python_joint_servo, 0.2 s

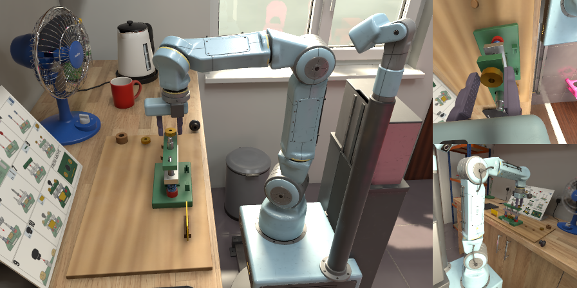R joints 30 -7 31 101 -29 103 -125, 382 33 154, 0 0 -100, -100 -7 0, 37. Torso joints 327. Base. Camera 358 889 664, -8 -84 -54, -100 8 1
arm.servo_j([0.520, -0.120, 0.546, 1.758, -0.498, 1.791, -2.186])
arm.gripper.move(0.037)
torso.move(0.327)
base.move(0.000, 0.000, 0.000)

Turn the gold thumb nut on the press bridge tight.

arm.servo_j([0.471, -0.108, 0.494, 1.751, -0.507, 1.788, -2.587])
